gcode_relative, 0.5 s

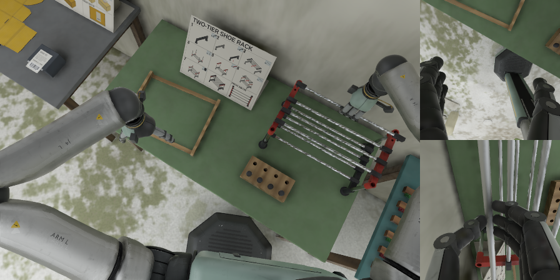R 675 -330 301, 0 0 -100, -92 40 0, 6, tips 0 -13 144, 23 11 146, 0 11 146, -23 10 146. L 430 362 443, -1 0 -100, 0 -100 0, 126, tips 0 76 145, 23 -74 147, 0 -74 147, -23 -74 147. Base. Camera 203 122 1260, 28 5 -96, 14 -99 -1

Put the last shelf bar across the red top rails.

T1 G91 G1 X8.9 Y-3.6 Z-21.2 A0.0 B0.0 C0.0 S0.0
T2 G91 G1 X-0.4 Y0.0 Z0.1
